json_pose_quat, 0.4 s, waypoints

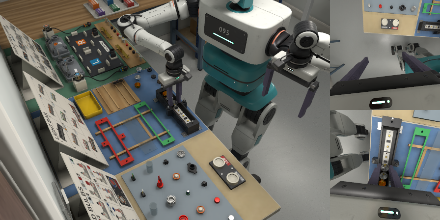R 314 -102 888, 0 1 -100, 98 -22 0, 30. L 241 339 1143, 0 0 -100, 0 -100 0, 128. Base. Camera 1039 650 1908, -46 -52 -72, -73 68 -2
{"right": {"position": [0.314, -0.102, 0.888], "rotation": [0.001, -0.780, -0.626, -0.003], "gripper": 0.030}, "left": {"position": [0.241, 0.339, 1.143], "rotation": [0.000, 1.000, 0.000, 0.001], "gripper": 0.128}, "base": [0.000, 0.000, 0.000]}

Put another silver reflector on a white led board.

{"right": {"gripper": 0.045}}
